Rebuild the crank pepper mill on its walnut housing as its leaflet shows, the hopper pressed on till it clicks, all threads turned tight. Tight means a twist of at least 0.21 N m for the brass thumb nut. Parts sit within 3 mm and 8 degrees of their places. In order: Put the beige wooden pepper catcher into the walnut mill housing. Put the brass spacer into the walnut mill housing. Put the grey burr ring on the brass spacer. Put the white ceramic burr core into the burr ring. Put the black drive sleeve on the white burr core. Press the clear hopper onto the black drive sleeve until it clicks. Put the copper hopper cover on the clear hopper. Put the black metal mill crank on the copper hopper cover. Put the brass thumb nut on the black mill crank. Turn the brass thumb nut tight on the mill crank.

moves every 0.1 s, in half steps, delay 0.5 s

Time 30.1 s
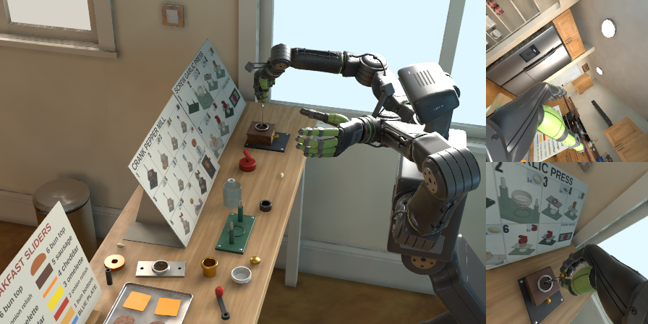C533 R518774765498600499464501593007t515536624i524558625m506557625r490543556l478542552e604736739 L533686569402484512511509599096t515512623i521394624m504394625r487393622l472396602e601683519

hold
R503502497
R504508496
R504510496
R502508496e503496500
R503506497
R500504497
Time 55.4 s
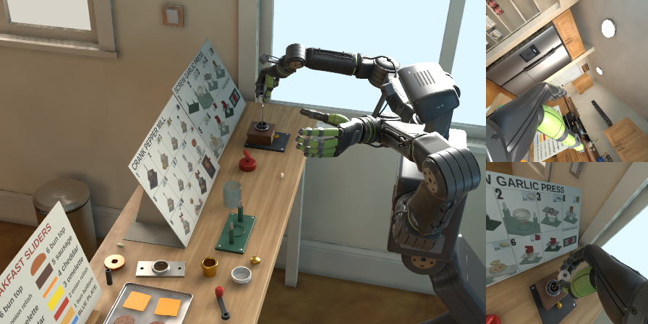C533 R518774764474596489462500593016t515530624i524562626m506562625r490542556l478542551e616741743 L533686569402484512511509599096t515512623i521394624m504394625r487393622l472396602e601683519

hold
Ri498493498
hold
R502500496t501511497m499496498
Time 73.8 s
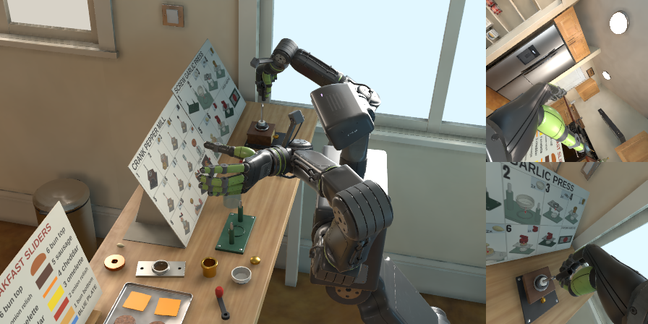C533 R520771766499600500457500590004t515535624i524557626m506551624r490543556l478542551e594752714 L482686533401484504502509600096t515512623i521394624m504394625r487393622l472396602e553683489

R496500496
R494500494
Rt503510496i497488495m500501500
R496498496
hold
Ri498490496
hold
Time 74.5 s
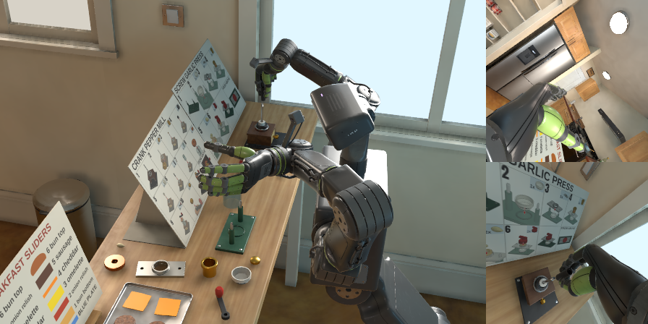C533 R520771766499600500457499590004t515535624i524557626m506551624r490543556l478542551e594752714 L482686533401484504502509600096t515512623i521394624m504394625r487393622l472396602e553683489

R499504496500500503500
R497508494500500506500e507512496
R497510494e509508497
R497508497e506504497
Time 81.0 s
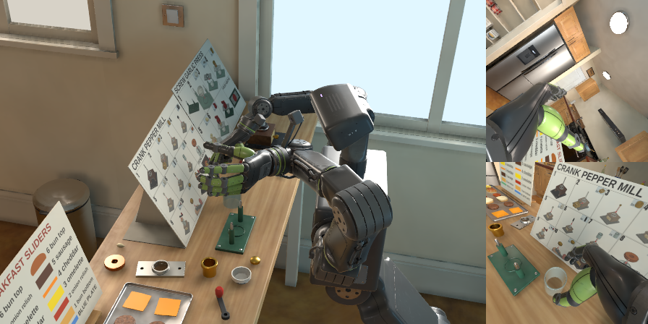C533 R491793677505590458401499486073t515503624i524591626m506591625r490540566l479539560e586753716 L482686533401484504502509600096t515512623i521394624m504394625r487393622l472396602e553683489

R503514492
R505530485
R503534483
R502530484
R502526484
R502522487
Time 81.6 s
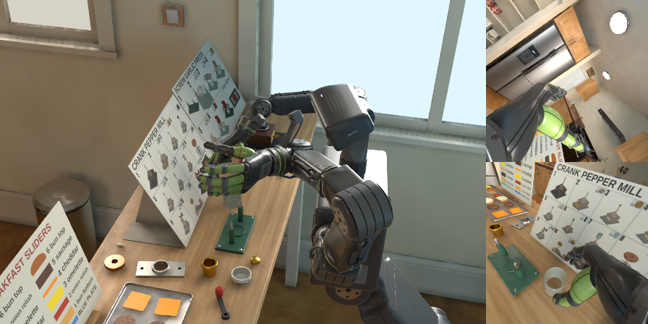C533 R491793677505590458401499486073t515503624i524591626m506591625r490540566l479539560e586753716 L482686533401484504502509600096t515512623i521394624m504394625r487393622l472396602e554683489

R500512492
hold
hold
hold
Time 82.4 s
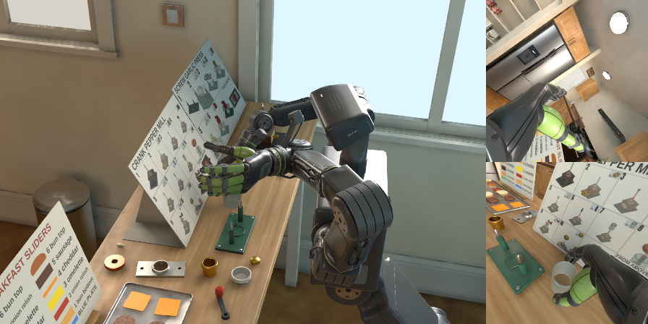C533 R492803672505590458401499486073t515503624i524591626m506591625r490540566l479539560e586753716 L482686533401484504502509600096t515512623i521394624m504394625r487393622l472396602e554683489

Rt500504500i500496500m500495500
Rt500504500i500496500m500495500
Rt500504500i500496500m500495500
Rt500504500i500495500m500495500
Rt500504500i500495500m500495500
Rt500499500i500495500m501500500
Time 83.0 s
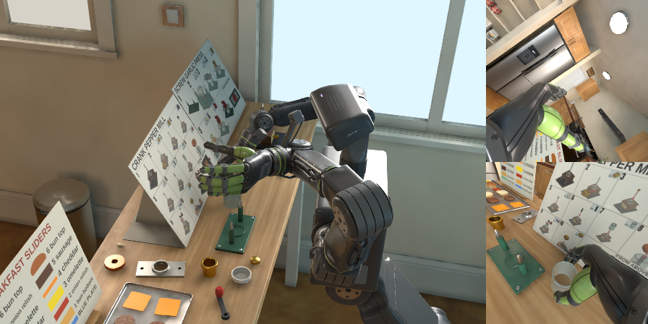C533 R492803672505590458401499486064t515508624i524587626m506586625r490540566l479539560e586753716 L482686533401484504502509600096t515512623i521394624m504394625r487393622l472396602e554683489

Rt501500500i500500499m501500500
Rt501509499i499497499m500496499r500500499l500500499
Rt501518498i499494499m499492498r500500497l500500497
Rt501524496i499490499m499489497l501500497
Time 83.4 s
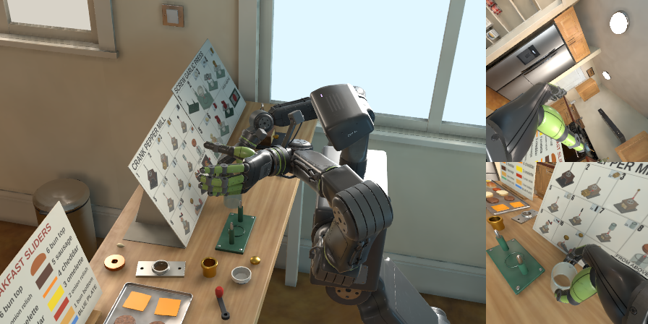C533 R492803672505590458401499486055t515511624i524581626m506581625r490540566l479539560e586753716 L482686533401484504502509600096t515512623i521394624m504394625r487393622l472396602e554683489

R499488499t501522497r500500497
R500476500t501522497i499488499m500488498r500500497l501501497
R503462509500510500500
R507452519500520500500r500500497
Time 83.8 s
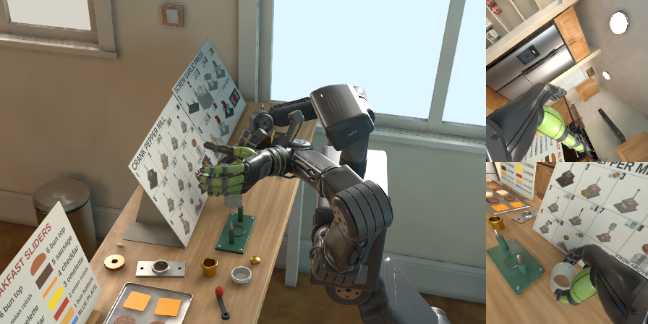C533 R492803672505591458401499486053t515512624i524580625m506580625r490540566l479539559e586753716 L482686533401484504502509600096t515512623i521394624m504394625r487393622l472396602e554683489

R511440531500530500500r500500497l500500498
R513432543500536500500
R518430560500542500500t500523496r500501497l500500498e543520484
R522434573500546500500e544524483
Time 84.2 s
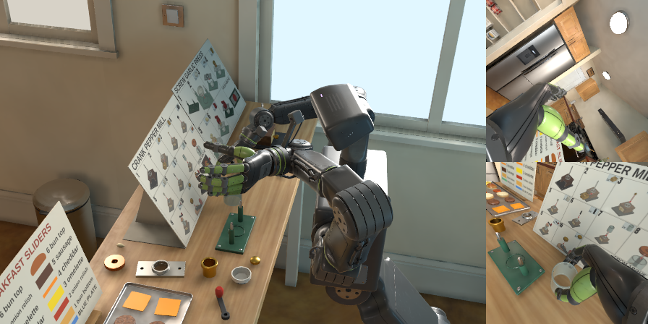C533 R493798673504590458401499489051t515513624i523579625m506579625r490540561l479540555e587753716 L482686533401484504502509600096t515512623i521394624m504394625r487393622l472396602e554683489

R524440583500548500500e537518484
R525448587501548499500r499501499l500501499e531512487
R526454591501548499500e527508488
R528458593500548500500e520504489
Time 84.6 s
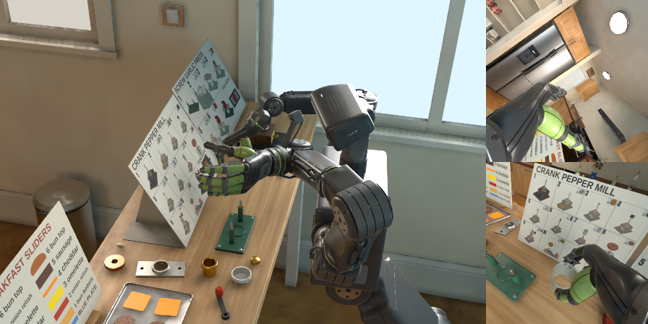C533 R495787681494590457401499511051t515513624i523579625m506579625r490540559l479540553e594755714 L482686533401484504502509600096t515512623i521394624m504394625r487393622l472396602e554683489

R526462594500548500500r500501499l500501499e510504493
R526466594501548499500
R526470597501548499500
R528474598500548497500
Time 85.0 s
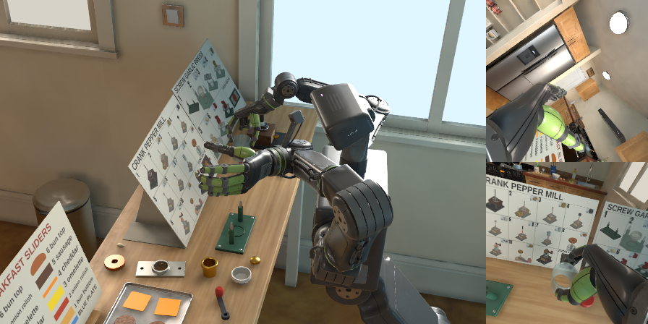C533 R501774700479590462411499545051t514513624i523579625m506579625r490541557l479540552e602759711 L482686533401484504502509600096t515512623i521394624m504394625r487393622l472396602e553683489

R526478597501548499500
R525480595501548499500e491494505
R525484595501546499500e487494507
R522488592501544499500e486492508
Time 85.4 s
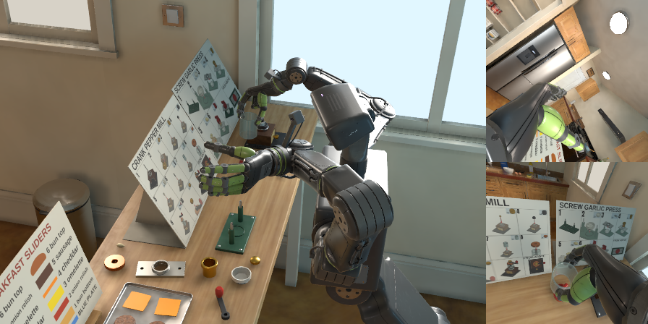C533 R508766723466590472436499577051t514513624i523579625m506579625r490542556l478542551e606760709 L482686533401484504502509600096t515512623i521394624m504394625r487393622l472396602e553683489

R519494581501540499500e486490508
R516498565501534499500e487494507
R512500553501526499500
R506504538501520499500
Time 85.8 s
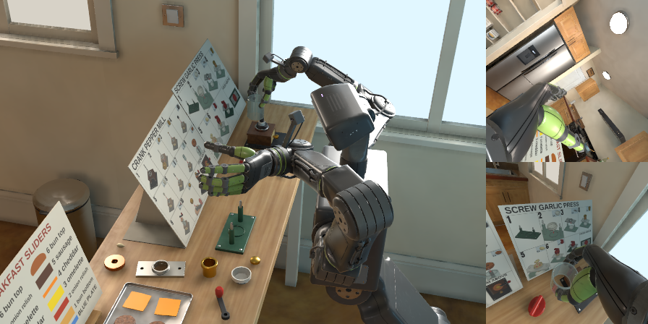C533 R514762745459590485467501594051t514513624i523579625m506579625r490542556l478542551e605758710 L482686533401484504502509600096t515512623i521394624m504394625r487393622l472396602e554683489

R502504520
hold
R499498499
hold
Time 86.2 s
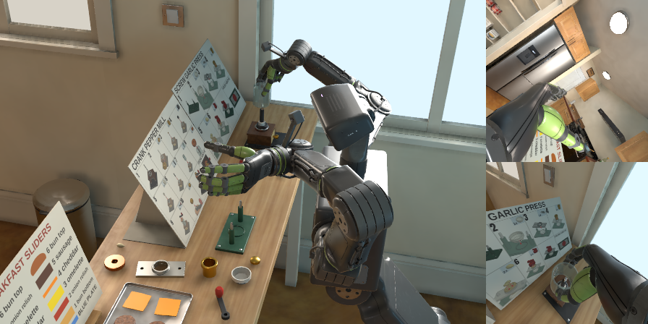C533 R519762761457590496492501600051t514513624i523579625m506579625r490542556l478542551e602756711 L482686533401484504502509600096t515512623i521394624m504394625r487393622l472396602e554683489

R499500499
R499516499
R496536498
R496552498
R497560500500500497500
R497562500
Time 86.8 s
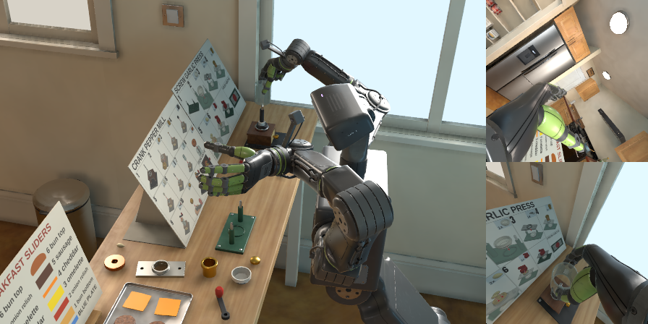C533 R519762764457590498496500600051t514513624i523579625m506579625r490542556l478542551e602756711 L482686533401484504502509600096t515512623i521394624m504394625r487393622l472396602e554683489

R496560498t502523496m500488497r500501500e509508495
R497552500e509510495
R497542500500502500500e507504496
R499530499e501502499
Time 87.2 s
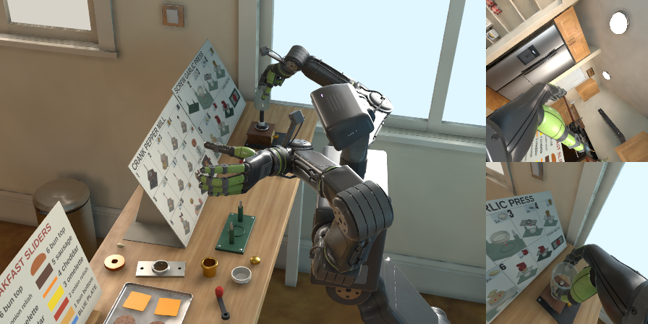C533 R519771764457590498496500600051t514513624i523579625m506579625r490542556l478542551e605756710 L482686533401484504502509600096t515512623i521394624m504394625r487393622l472396602e554683489

R499518499500500497500
R499514499
R499512499
R499506499
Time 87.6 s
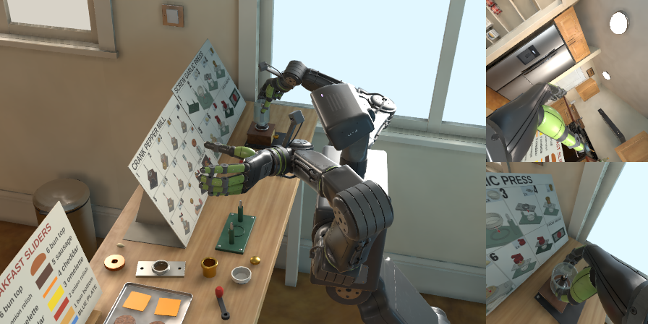C533 R519783764458591498496501600051t514513624i523579625m506579625r490543556l478542551e607758709 L482686533401484504502509600096t515512623i521394624m504394625r487393622l472396602e554683489

hold
hold
hold
hold
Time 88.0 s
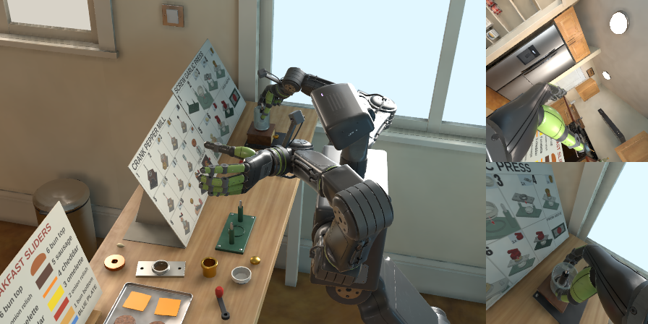C533 R519788764459591498497501600051t514513624i523579625m506579625r490543556l478542551e607758708 L482686533401484504502509600096t515512623i521394624m504394625r487393622l472396602e553683489

hold
R499496499
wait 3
Rt504535491i499483497m500482495l500500501
Rt505547484i498477495m500476492
R499502499i498476495
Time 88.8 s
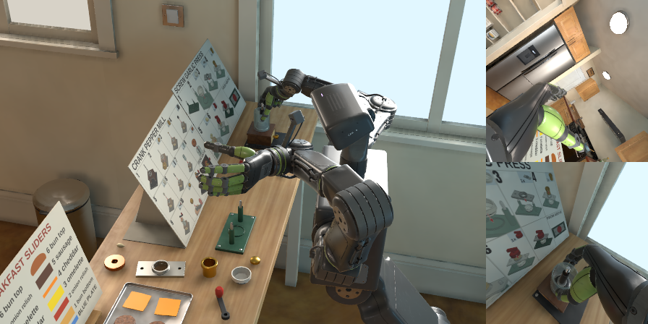C533 R519789765459591498497501600051t514513624i523579625m506579625r490543556l478542551e607758708 L482686533401484504502509600096t515512623i521394624m504394625r487393622l472396602e553683489

R499508499t505548482i497474494m499474491
R499512499l501500500
R497514500i497475494
R497518500500500500500
R497522500
R497526500
R497528500
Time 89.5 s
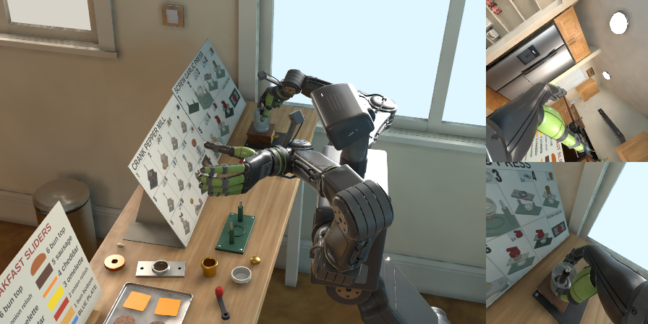C533 R519790764459591498497501600050t515514624i524578625m507579625r490543556l478542551e608758708 L482686533401484504502509600096t515512623i521394624m504394625r487393622l472396602e553683489

R499530501
R497530500
hold
hold
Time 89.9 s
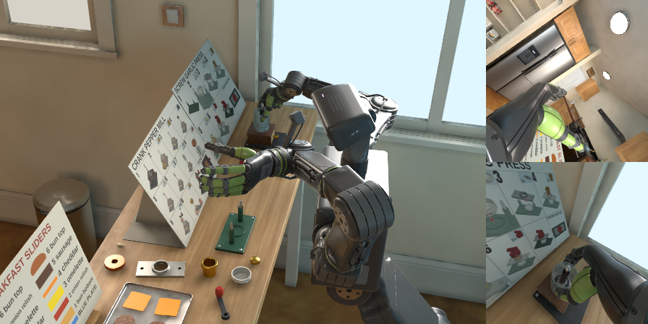C533 R519790764458591499496500600049t516514624i524578625m507579625r490543556l478542551e608758708 L482686533401484504502509600096t515512623i521394624m504394625r487393622l472396602e553682489

R497520500
R497510500
R496502501
R497494500
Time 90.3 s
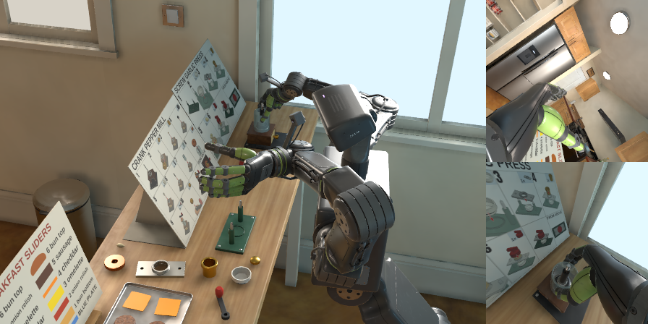C533 R519791764457590499496499600049t516514624i524578625m507579625r490543556l478542551e608758708 L482686532401484504502509600096t515512623i521394624m504394625r487393622l472396602e553682490

R497490500
R496486498
hold
hold
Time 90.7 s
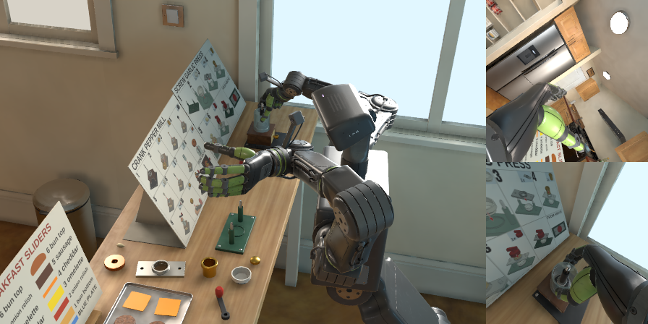C533 R519790764458591498497500600049t515514624i524578625m507578625r490543556l478542551e608757708 L482686533401484504502509600096t515512623i521394624m504394625r487393622l472396602e553682490

hold
Rt502527495i499487498m500487497
Rt501500500i500499500m500499500
Rt500498500i500502500m500502500
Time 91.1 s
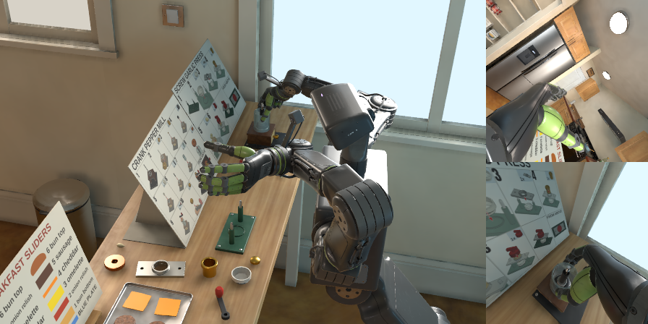C533 R519790764459591498497501600050t515513624i523577625m506578625r490543556l478542551e608757708 L482686534401484504502509600096t515512623i521394624m504394625r487393622l472396602e553683489

Rt500496500i500504500m500504500
R500494497t501491499i500511500m500510500r500499502l500499501
Rt501488500i500514500m500514500r500498505l500498504
Rt501493500i500508500m500508500r500499504l500499503
Rt500499501i500502500m500502500r500497504l501499505
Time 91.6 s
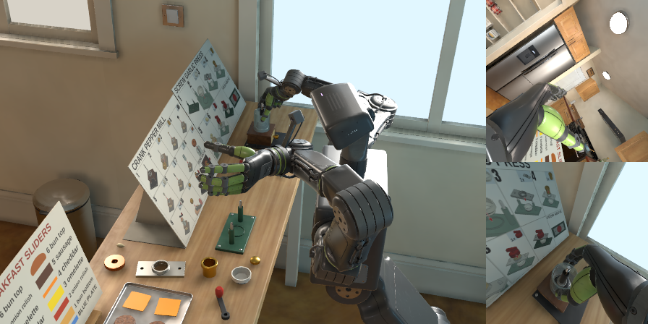C533 R519789765459591498497500600054t514510624i523578625m506579625r490543556l478542551e608757708 L482686533401484504502509600096t515512623i521394624m504394625r487393622l472396602e553683489

Rt500503500r500498504l501499504
Rt500503500l501499504
R497490497l500500502
R499474499r500500502l500500502
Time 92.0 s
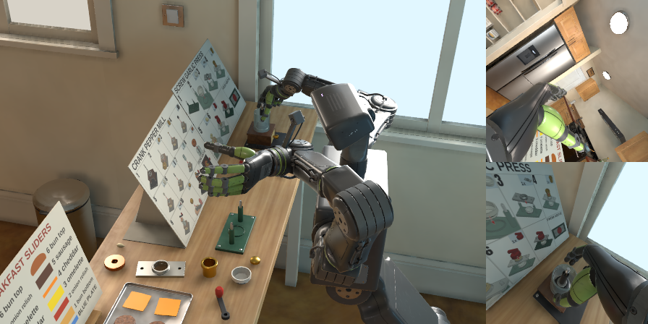C533 R519788765459591498497500600077t515500624i523591626m506592626r490542560l478540554e608757708 L482686533401484504502509600096t515512623i521394624m504394625r487393622l472396602e553683489

R499456499l500500501
R497438497e487500507
R489432480500498497500r500501501e481502509
R477442447500490497500
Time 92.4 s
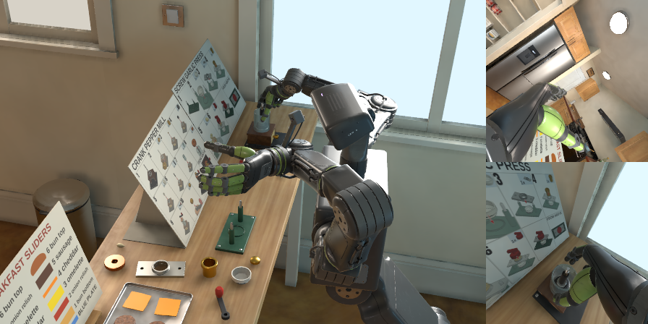C533 R519788765459591498497500600072t515503624i523590626m506590626r490540564l479539558e608757708 L482686533401484504502509600096t515512623i521394624m504394625r487393622l472396602e553683489

R464458416500484497500
R456474396500482497500
R452486386500480497500
R450492381500478497500
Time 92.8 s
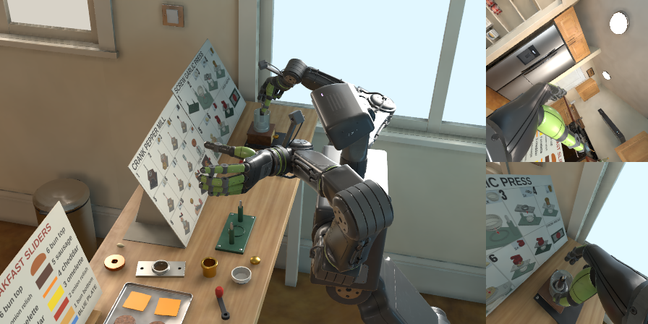C533 R518777763459591498496501600072t515504624i523590626m506590626r490540565l479539559e605757710 L482686533401484504502509600096t515512623i521394624m504394625r487393622l472396602e553683489

R450494381502478496500e464494515
R450496381500480494500e451492519
R449496383499480496500e442486520
R446496383500478497500
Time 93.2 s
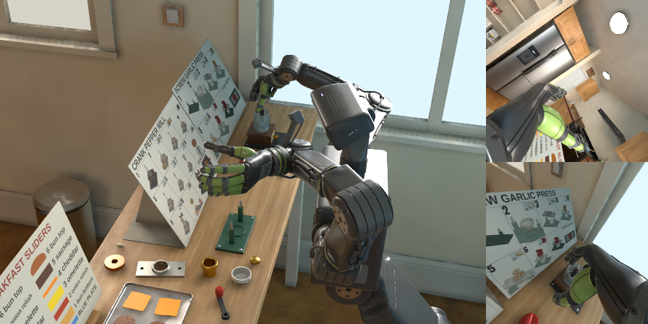C533 R510770742461592493484500599072t515504624i523590626m506590626r490540566l479539559e602755711 L482686533401484504502509600096t515512623i521394624m504394625r487393622l472396602e553683489

R446498383500478497500
R445496384500478497500
R445496384500478497500
R445498384500480497500
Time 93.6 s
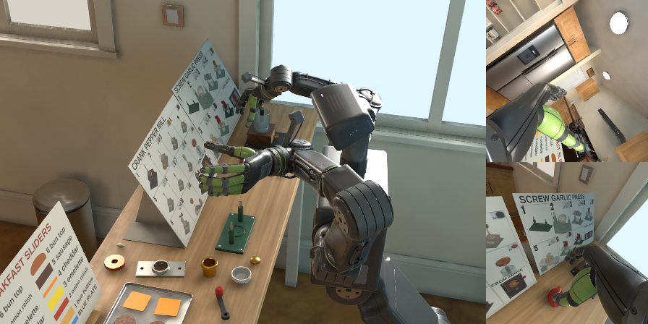C533 R499769717465593489469500595072t515504624i523590626m506590626r490540566l479539559e593753715 L482686533401484504502509600096t515512623i521394624m504394625r487393622l472396602e553683489

R447502384503480497500
R452504380503478497500e386470485
R456506379501478499500e387466472
R459504379501480499500
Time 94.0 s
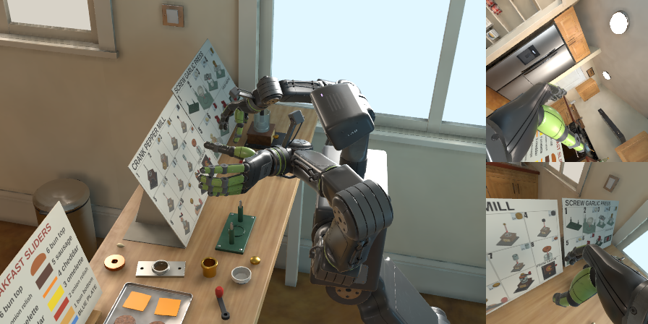C533 R488769692470594484454500589072t515504624i523590626m506590626r490540566l479539559e574748718 L482686533401484504502509600096t515512623i521394624m504394625r487393622l472396602e553683489

R460508380500480497500
R457508380500480497500
R456510382501480499500
R456510382501478499500e403484424
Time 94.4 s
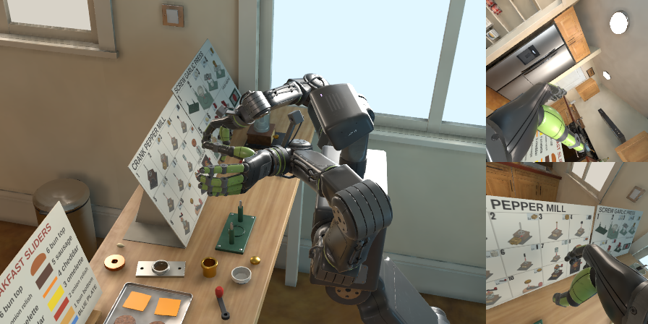C533 R478770670474595482442500582072t515504624i523590626m506590626r490540566l479539559e555743716 L482686533401484504502509600096t515512623i521394624m504394625r487393622l472396602e553683489

R455512383501478499500e413486420
R455514383501480499500e417496413
R455518383503480500500e426504413
R454522386503478500500e436506409
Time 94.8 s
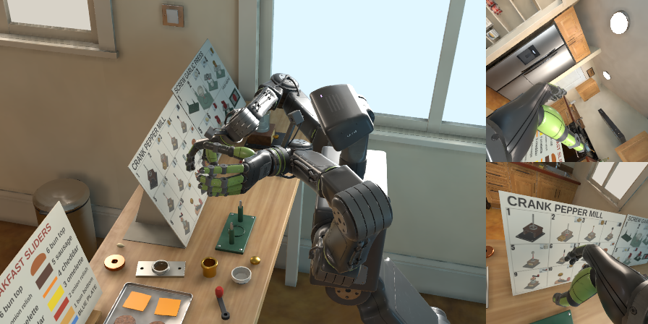C533 R469772644479595479431500572072t515504624i523590626m506590626r490540566l479539559e530738706 L482686533401484503502509600096t515512623i521394624m504394625r487393622l472396602e554683489

R451532394501478499500e448510417
R445548408501480499500
R426550443501486501500
R403540488
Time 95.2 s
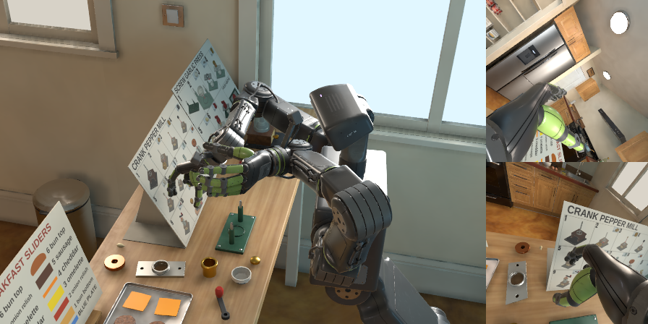C533 R459775619484596478421500561072t515504624i523590626m506590626r490540566l479539559e510736689 L481686533401484504502509600096t515512623i521394624m504394625r487393622l472396602e553683489

R388530522499498501500
R383528534e491520479
R396532530
R420542524
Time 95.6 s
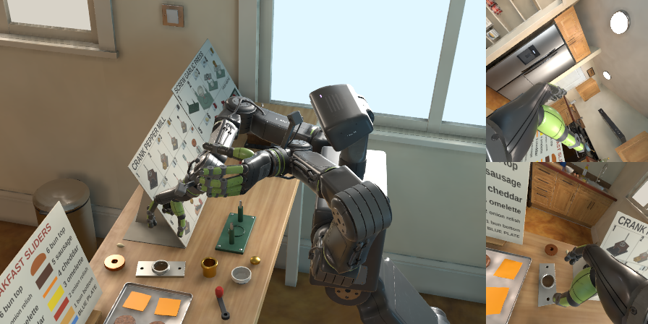C533 R447784597489597478412501548072t515504624i523590626m506590626r490540566l479539559e498738670 L481686533401484503502509600096t515512623i521394624m504394625r487393622l472396602e553683489

R446550519
R466548513
R480534511
R493516507
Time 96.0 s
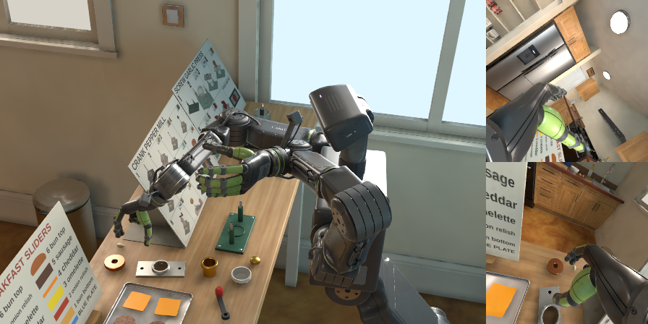C533 R423791600489597478412501547072t515504624i523590626m506590626r490540566l479539559e494744663 L481686533401484504502509600096t515512623i521394624m504394625r487393622l472396602e554683489

hold
hold
hold
hold
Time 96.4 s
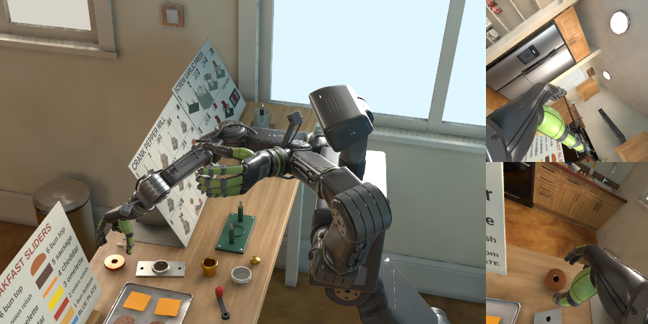C533 R412801602489597478411501546072t515504624i523590626m506590626r490540566l479539559e493751658 L481686533401484504502509600096t515512623i521394624m504394625r487393622l472396602e554683489

R503496503
R504496504
R506496506
hold
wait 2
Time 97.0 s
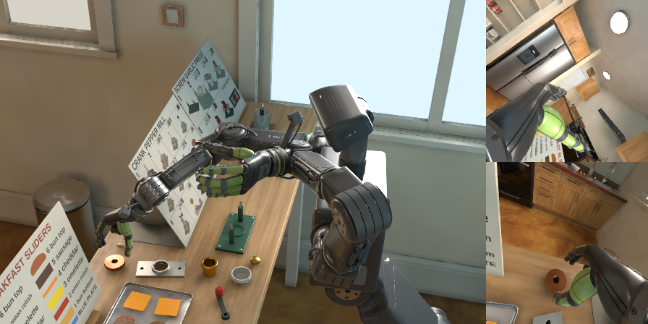C533 R412803603488597478412500547072t515504624i523590626m506590626r490540566l479539559e493752658 L481686533401484504502509600096t515512623i521394624m504394625r487393622l472396602e554683489

R502516496
R502532490
R502538490e497518486
R500534492e497512489 Le500496503
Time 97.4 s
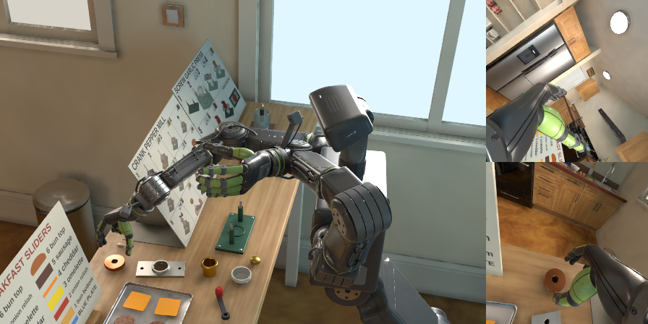C533 R412803603488597478412500547072t515504624i523590626m506590626r490540566l479539559e493752659 L481686533401484504502509600096t515512623i521394624m504394625r487393622l472396602e554683489

R500528494
R502524496
R501508499
hold
